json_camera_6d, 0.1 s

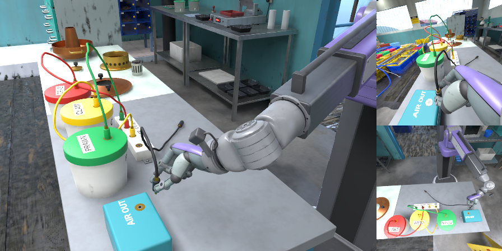R -65 117 621, -68 71 16, -28 -45 85, 0, tips 10 38 121, 16 62 122, 7 33 70, -8 29 64, -17 31 56. Base. Camera 521, 0 -88 -47
{"arm": {"position": [-0.065, 0.117, 0.621], "rotation": [-0.676, -0.536, -0.506, -0.277, -0.451, 0.848], "gripper": 0.000, "thumb": [0.010, 0.038, 0.121], "index": [0.016, 0.062, 0.122], "middle": [0.007, 0.033, 0.070], "ring": [-0.008, 0.029, 0.064], "little": [-0.017, 0.031, 0.056]}, "base": [0.000, 0.000, 0.000]}

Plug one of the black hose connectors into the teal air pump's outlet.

{"arm": {"position": [-0.066, 0.117, 0.621], "rotation": [-0.676, -0.536, -0.506, -0.277, -0.452, 0.848], "gripper": 0.000, "thumb": [0.014, 0.053, 0.115], "index": [0.018, 0.047, 0.118], "middle": [0.007, 0.033, 0.069], "ring": [-0.008, 0.029, 0.063], "little": [-0.016, 0.031, 0.057]}, "base": [0.000, 0.000, 0.000]}
